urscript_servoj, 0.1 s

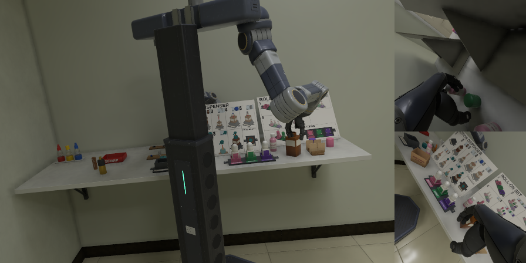R joints -58 -41 67 105 72 -73 -71, 304 -274 141, 0 0 -100, 49 87 0, 49, tips 15 15 124, 24 78 126, 7 79 125, -10 40 66, -22 39 59. L joints 40 47 -74 47 85 -51 -88, 580 215 74, 20 7 -98, -30 96 1, 57, tips 15 -11 125, 23 -82 126, 6 -82 125, -10 -40 66, -21 -39 59. Torso joints 750. Base. Camera -987 -716 532, 77 59 -24, 58 -80 -12
servoj([-1.0179, -0.7069, 1.1607, 1.8349, 1.2482, -1.2665, -1.2420]) # right
rq_move(124) # right
set_thumb([0.015, 0.015, 0.124]) # right
set_index([0.024, 0.078, 0.126]) # right
set_middle([0.007, 0.079, 0.125]) # right
set_ring([-0.010, 0.040, 0.066]) # right
set_little([-0.022, 0.039, 0.059]) # right
servoj([0.7039, 0.8237, -1.2838, 0.8196, 1.4841, -0.8949, -1.5407]) # left
rq_move(105) # left
set_thumb([0.015, -0.011, 0.125]) # left
set_index([0.023, -0.082, 0.126]) # left
set_middle([0.006, -0.082, 0.125]) # left
set_ring([-0.010, -0.040, 0.066]) # left
set_little([-0.021, -0.039, 0.059]) # left
set_torso([0.750])
set_base([0.000, 0.000, 0.0000])

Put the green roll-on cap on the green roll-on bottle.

set_ring([-0.010, 0.040, 0.065]) # right
set_little([-0.021, 0.039, 0.059]) # right
servoj([0.6733, 0.8080, -1.2547, 0.7593, 1.5128, -0.8812, -1.6031]) # left
set_little([-0.022, -0.039, 0.059]) # left
